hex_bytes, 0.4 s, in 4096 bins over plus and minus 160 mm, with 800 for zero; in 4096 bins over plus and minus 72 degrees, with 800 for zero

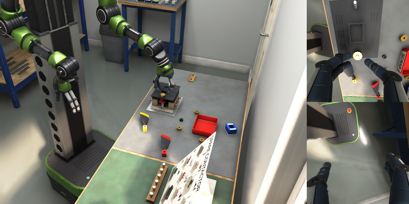R -407 844 1144, 3 100 -4, 77 -4 -64, 126, tips 0 -75 146, 12 74 147, -12 74 147. L 70 841 1289, -4 100 2, 89 5 -45, 31, tips 0 24 145, 12 -23 147, -12 -23 147. Base. Camera 1732, 1 58 81, 100 -2 0

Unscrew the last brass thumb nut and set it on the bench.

80080080080080080000080080080080080080080080080080981592E800800800D688007D780180083E801800852801800800800
